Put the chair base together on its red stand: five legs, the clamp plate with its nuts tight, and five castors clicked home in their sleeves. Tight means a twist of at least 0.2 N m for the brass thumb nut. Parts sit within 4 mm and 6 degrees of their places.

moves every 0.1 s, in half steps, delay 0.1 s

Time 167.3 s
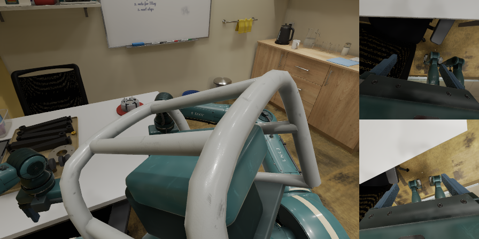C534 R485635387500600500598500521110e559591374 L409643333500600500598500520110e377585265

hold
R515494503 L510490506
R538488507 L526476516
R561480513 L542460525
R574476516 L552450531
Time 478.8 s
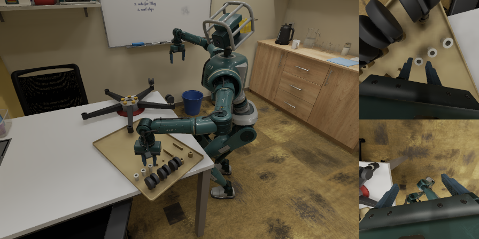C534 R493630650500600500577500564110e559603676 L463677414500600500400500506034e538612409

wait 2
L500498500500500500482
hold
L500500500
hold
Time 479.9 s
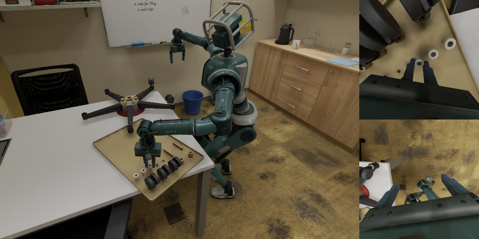C534 R493630650500600500577500564110e559603676 L463678414500600500400500506022e538612409

L500500500500500500493
L500500500500500500504
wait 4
L500488500
L500472500
L495450507500504500500
L490440519500510500500
L473446548499526498500
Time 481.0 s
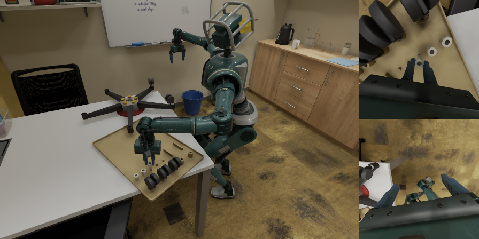C534 R493630650500600500577500564110e559603676 L462671415500600500400500508022e537612409

L456458575499542498500
L439472599500554500500
L434480611500560500500
L431484615500564500500e411506542
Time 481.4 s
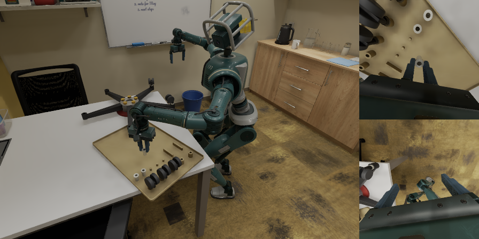C534 R493630650500600500577500564110e559603676 L452663432500600500408500538022e523614414

L429484616500564500500e410502551
L429484616501564502500e409496559
L430484617501564502500e412496568
L431482615499564503500
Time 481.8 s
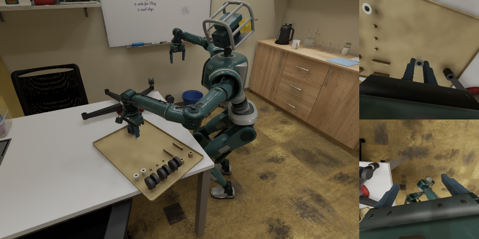C534 R493630650500600500577500564110e558604676 L438660456500600500435500576022e504614427

L432486612498562501500
L442502596498554501500
L455514578501542502500
L474522545501526502500
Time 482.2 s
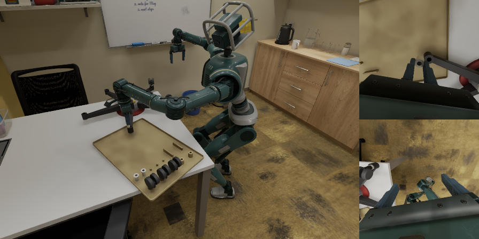C534 R493630650500600500577500564110e559603676 L425658478501600500471501596022e489613443

L488524520501512502500
L496516505
hold
hold
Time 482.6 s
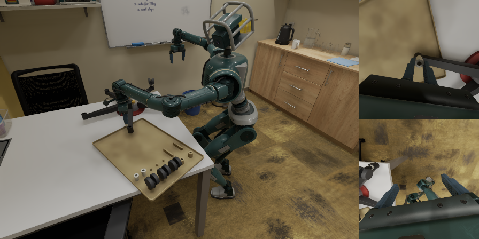C534 R493630650500600500577500564110e559603676 L423662483500600500480500598022e488615445

hold
hold
L512504501497500511500
L522508502493500522500
L522512504496500522500
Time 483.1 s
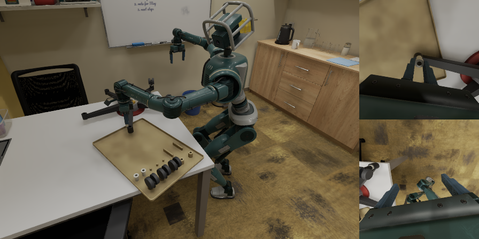C534 R493630650500600500577500564110e559603676 L425663483492600498480500598022e491616441

L515510503498500514500
L508510503499500507500
L505508502
L505510502
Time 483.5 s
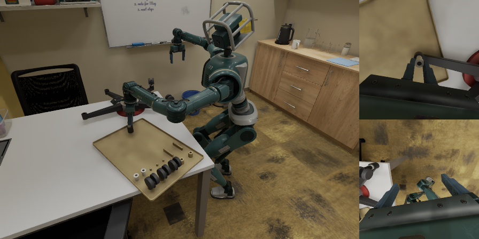C534 R493630650500600500577500564110e559603676 L427664484484599497480500598022e494617437

L504510500500500496500
L502510499502500487500
L497512499503500480500
L495512498504500478500
